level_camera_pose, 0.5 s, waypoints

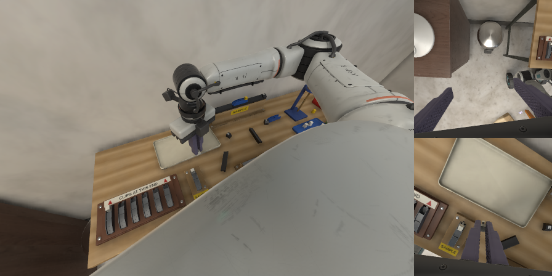R -36 419 275, 1 100 1, 71 -1 71, 11. L -549 185 -151, 0 100 0, 82 0 57, 128. Base. Head -35 52. Camera 1310, 0 79 61, 100 0 0
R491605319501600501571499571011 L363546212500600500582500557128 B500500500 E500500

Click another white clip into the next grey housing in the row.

R450606289500600500586500551000
